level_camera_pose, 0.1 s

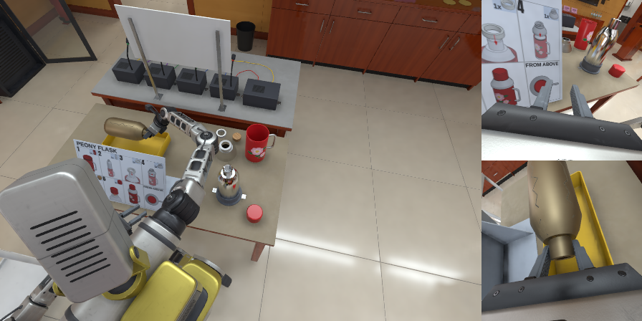R -453 952 754, -68 74 1, 24 21 95, 41. L -396 942 339, 60 34 72, 77 0 -64, 36. Base. Camera 1089, 2 85 53, 100 -2 0
R387738438432574501524521595041 L401735335560534572577500436036 B500500500

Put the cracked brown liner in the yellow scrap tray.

R387738438431572502524521595001
